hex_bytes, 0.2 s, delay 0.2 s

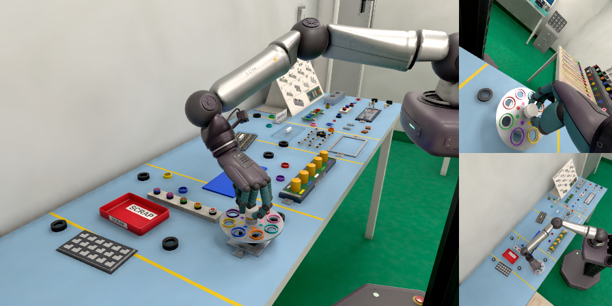R 47 430 670, 1 100 0, 79 -1 -61, 17, tips 7 30 123, 26 62 125, 7 61 124, -10 43 56, -22 42 51. Base. Camera 517, 0 41 91, 100 0 0

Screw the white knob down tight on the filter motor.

800800800800800800B838017BA8027FC84880280683E804800800800800800800800800800
